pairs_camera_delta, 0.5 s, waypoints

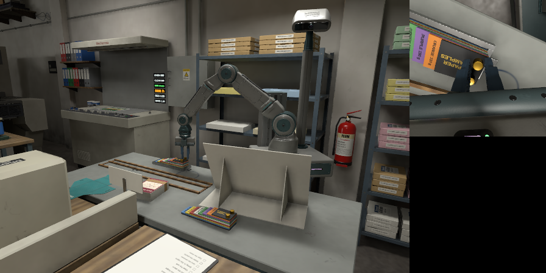R -114 119 1566, -1 97 23, 100 3 -9, 21. Base. Camera 539, 1 -97 -23

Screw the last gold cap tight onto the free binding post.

position x=+1 y=+0 z=+1 rotation rx=+0.4 ry=-59.9 rz=-13.9 | base forward=+0 left=+0 turn_left=+0.0
